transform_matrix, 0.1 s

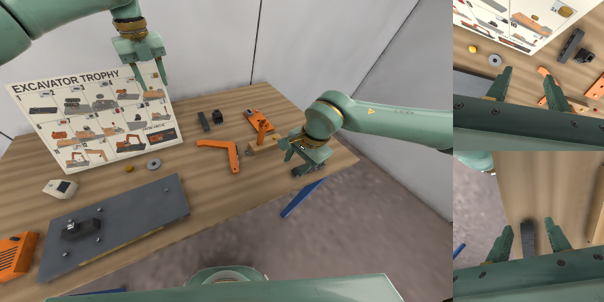R 431 -241 66, 0 0 -100, 89 46 0, 52. L 635 192 248, 0 -1 -100, 48 -88 1, 52. Base. Camera 170 -4 479, 63 -3 -78, -5 -100 0
right matrix: -0.455 0.890 0.001 0.431 0.890 0.455 0.002 -0.241 0.002 0.002 -1.000 0.066; gripper: 0.052
left matrix: 0.876 0.483 -0.003 0.635 0.483 -0.875 -0.012 0.192 -0.009 0.009 -1.000 0.248; gripper: 0.052
base: 0.000 0.000 0.000

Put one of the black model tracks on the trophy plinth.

left matrix: 0.876 0.483 -0.003 0.635 0.483 -0.875 -0.012 0.192 -0.008 0.010 -1.000 0.248
base: 0.019 0.000 -0.046
